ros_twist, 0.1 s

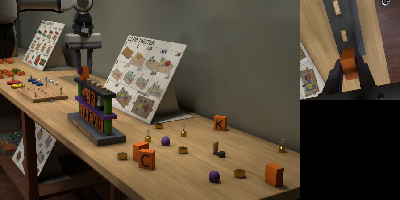R 592 271 185, 0 1 -100, -100 10 0, 25. Base. Camera 16 -1101 434, 51 83 -23, 86 -52 0

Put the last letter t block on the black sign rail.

twist: {linear: {x: 0.000, y: 0.000, z: 0.000}, angular: {x: 0.00, y: 0.00, z: 0.00}}
gripper: {position: 0.035}
cmd_vel: {linear: {x: 0.000, y: 0.000}, angular: {z: 0.00}}
